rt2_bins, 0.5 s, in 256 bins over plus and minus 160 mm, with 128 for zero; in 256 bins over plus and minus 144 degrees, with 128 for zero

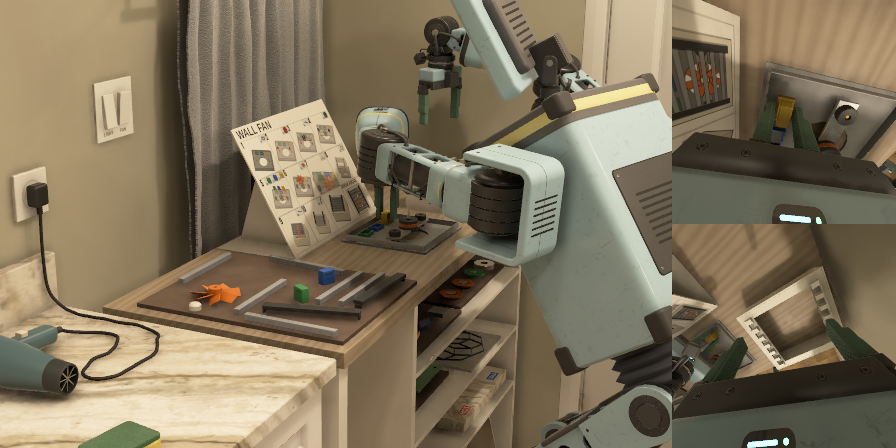R 659 -314 214, 0 0 -100, 0 -100 0, 110. L 603 -57 27, 0 0 -100, -96 -28 0, 24. Base. Camera -960 1743 706, 66 -69 -28, -72 -69 0

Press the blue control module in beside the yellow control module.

0 128 128 128 128 128 128 0 127 129 144 128 128 128 154 128 128 128
